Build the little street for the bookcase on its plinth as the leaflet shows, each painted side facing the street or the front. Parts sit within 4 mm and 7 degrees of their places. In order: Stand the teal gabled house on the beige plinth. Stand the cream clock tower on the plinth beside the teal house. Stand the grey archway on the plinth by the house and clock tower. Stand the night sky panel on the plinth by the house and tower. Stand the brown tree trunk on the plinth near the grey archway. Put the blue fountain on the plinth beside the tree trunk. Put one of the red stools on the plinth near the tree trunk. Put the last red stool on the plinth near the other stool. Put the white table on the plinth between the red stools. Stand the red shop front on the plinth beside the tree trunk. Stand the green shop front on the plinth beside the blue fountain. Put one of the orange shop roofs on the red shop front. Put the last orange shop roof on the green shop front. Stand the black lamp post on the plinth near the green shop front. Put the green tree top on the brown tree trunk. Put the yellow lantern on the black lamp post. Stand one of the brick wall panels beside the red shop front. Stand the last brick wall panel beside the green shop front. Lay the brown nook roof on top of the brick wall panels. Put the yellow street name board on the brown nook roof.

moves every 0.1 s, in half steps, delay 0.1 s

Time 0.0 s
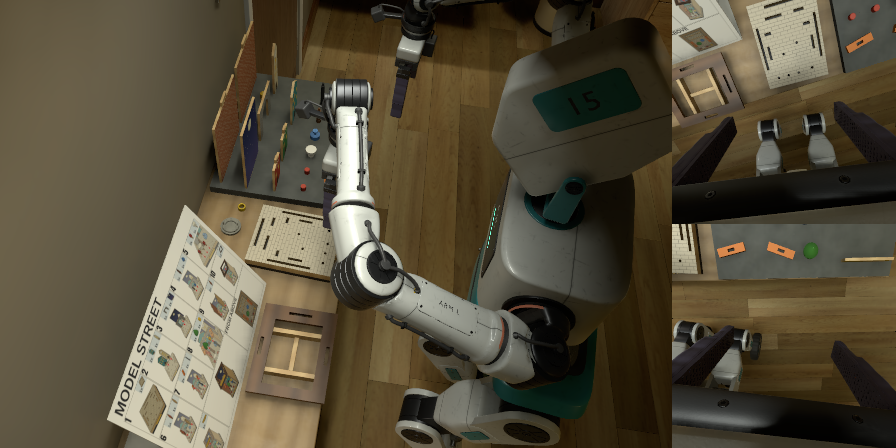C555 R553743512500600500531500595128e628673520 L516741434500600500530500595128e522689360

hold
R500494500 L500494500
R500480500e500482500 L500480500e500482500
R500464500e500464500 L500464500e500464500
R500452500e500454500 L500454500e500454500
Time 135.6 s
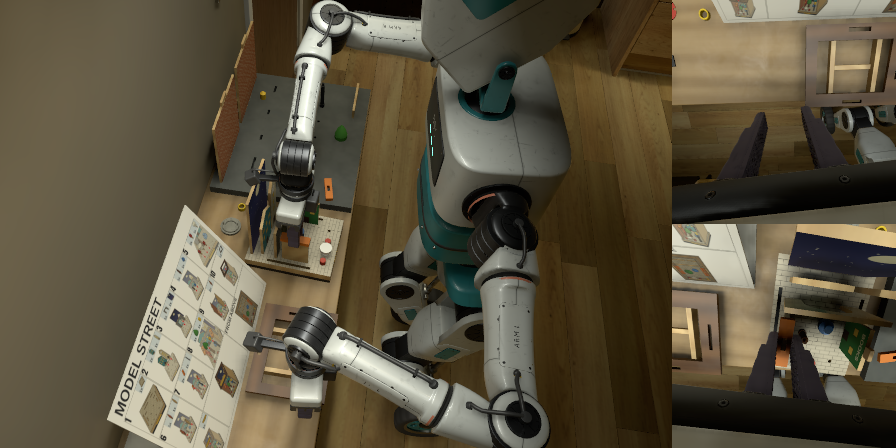C555 R494780434500600500520500598017e507695506 L502766341500600500503500600045e571706312

hold
hold
hold
R500478500
R500458503500496500500
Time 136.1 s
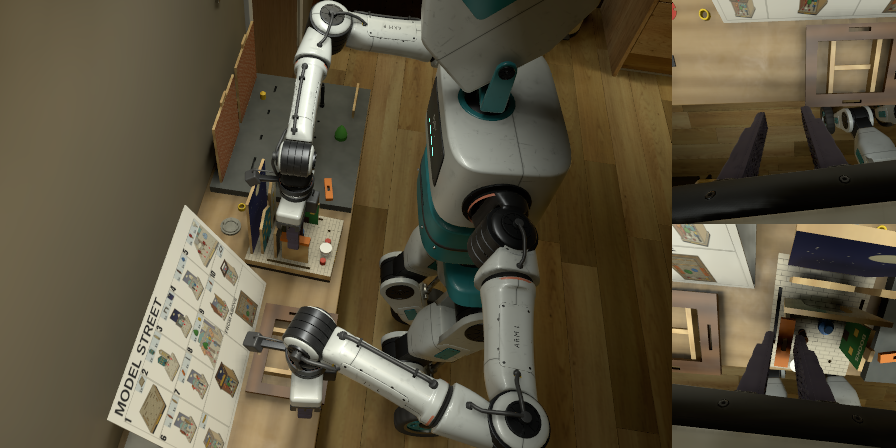C555 R494780434500600500520500598026e507695506 L502766341500600500503500600045e571706312

R504454518502484501500
R511462533502472501503
R514478539501466498500
R514494542501464498505e504490542
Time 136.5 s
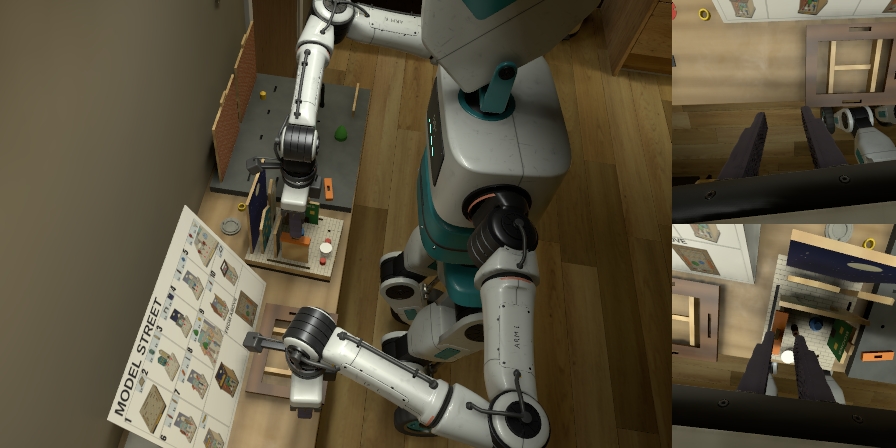C555 R496771438499600500509500600026e508691511 L502766341500600500503500600045e571706312

R514500542501462498500
R514500542500462500500
R516502543500462500500
R514504542501462498503
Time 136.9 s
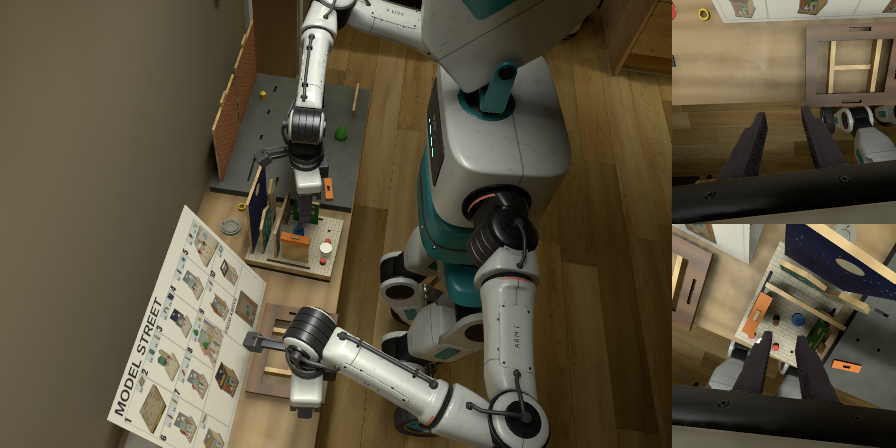C555 R499770447500600500481500598031e509690520 L502766341500600500503500600045e571706312

R514506539501462498500
R514508539501462498500
R515510541500464500500
R514512539500464500500
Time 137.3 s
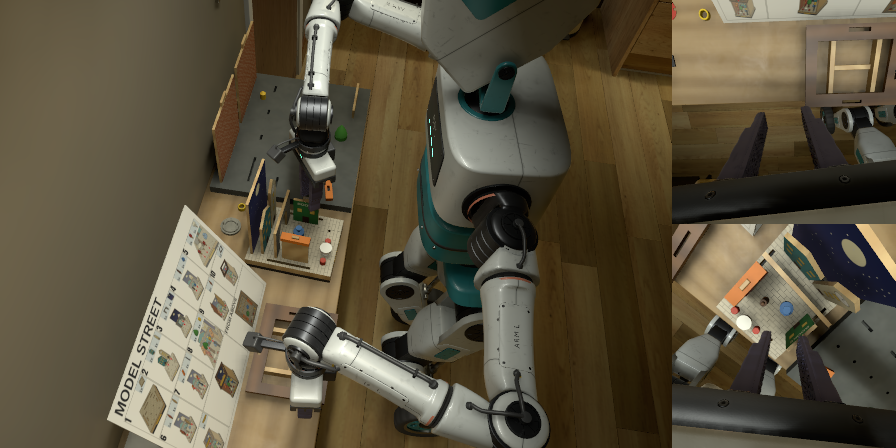C555 R502771456500600500453500588034e511691529 L502766341500600500503500600045e571706312

R514516539501462498500e510506534
R512518538503462500500e511500530
R511518535502462501500e511506533
R513518537500462500500e513510534
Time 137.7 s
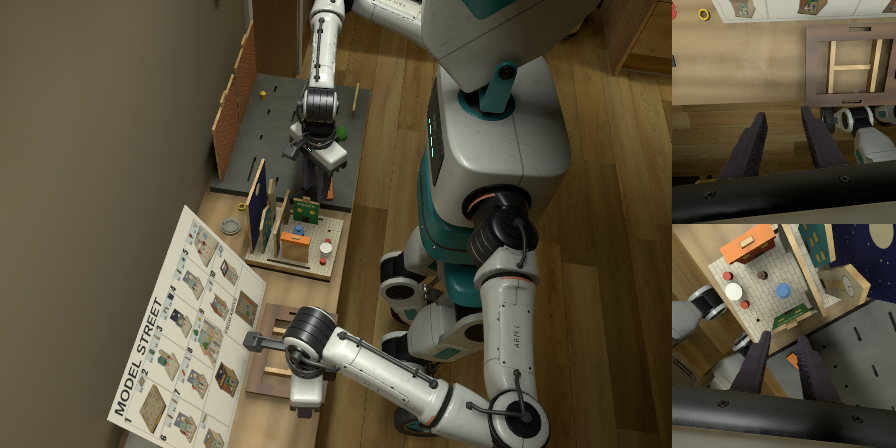C555 R505775464500600500430500572034e513693538 L502766341500600500503500600045e571706312

R513522537501462498500e511516535
R511524535500462500500e512514531
R513524534500464500500
R513526534500464500500
